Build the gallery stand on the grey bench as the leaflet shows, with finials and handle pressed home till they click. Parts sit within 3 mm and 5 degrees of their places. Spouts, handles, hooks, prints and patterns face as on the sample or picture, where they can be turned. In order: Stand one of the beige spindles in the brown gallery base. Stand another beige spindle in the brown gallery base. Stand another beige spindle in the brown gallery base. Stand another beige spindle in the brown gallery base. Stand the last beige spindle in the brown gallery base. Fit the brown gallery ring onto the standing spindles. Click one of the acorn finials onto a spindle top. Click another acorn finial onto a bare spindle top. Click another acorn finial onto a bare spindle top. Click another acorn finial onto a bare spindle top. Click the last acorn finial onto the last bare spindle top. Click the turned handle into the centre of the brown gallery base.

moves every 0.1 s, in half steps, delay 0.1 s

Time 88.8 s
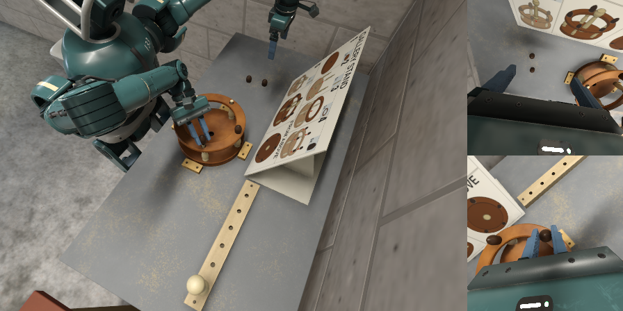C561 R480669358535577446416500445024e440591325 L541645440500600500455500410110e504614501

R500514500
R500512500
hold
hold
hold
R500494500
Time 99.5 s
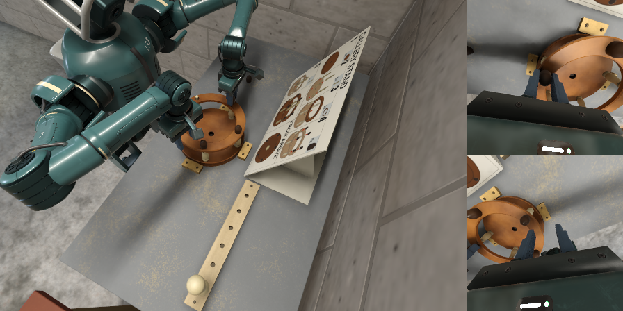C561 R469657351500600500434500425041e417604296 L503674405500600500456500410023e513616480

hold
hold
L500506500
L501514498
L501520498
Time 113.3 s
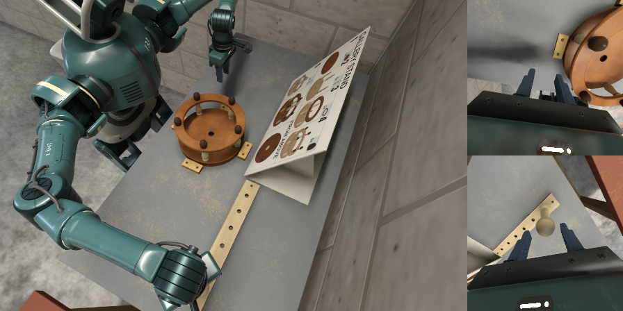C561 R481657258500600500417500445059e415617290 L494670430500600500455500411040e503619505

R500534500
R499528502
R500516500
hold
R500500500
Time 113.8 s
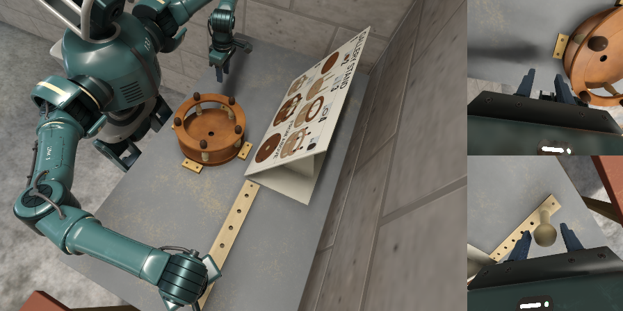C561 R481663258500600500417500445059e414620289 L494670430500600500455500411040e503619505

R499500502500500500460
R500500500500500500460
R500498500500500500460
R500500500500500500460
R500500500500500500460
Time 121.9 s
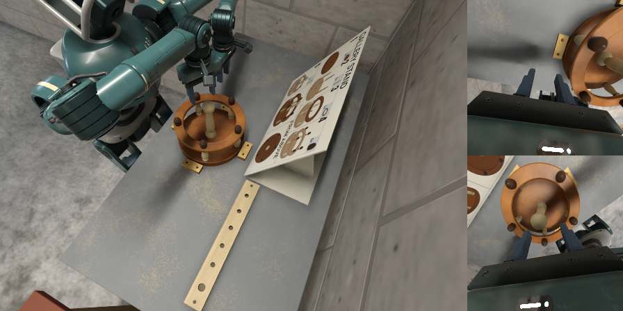C561 R475644384501600500417501445059e433588320 L494670431500600500455500411040e503619505

R458480484501502503500
R476492493
hold
hold
hold
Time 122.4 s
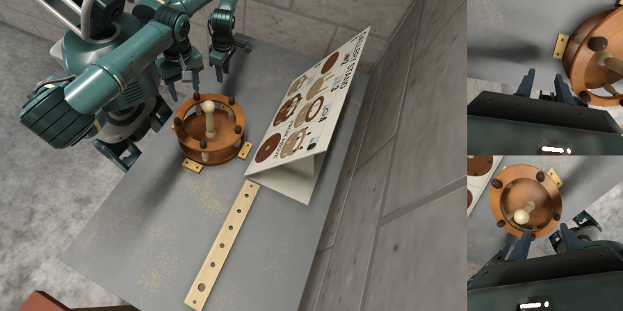C561 R468640381500600500416500445059e429587317 L494670431500600500455500411040e503619505

hold
hold
hold
hold
hold
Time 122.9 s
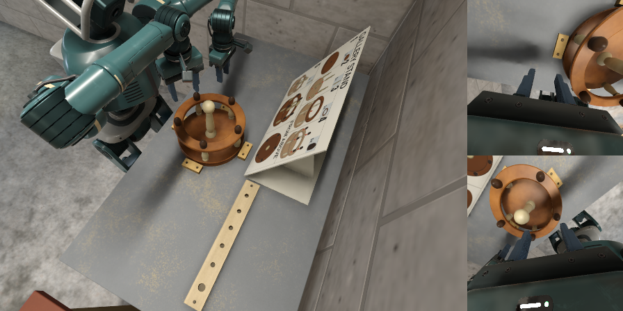C561 R468640381500600500416500445059e429587317 L494670430500600500455500411040e503619505

hold
hold
hold
hold
hold
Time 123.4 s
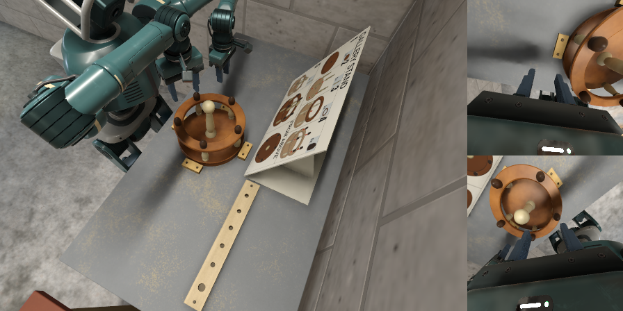C561 R468640381500600500416500445059e429587317 L494670430500600500455500411040e503619505

done
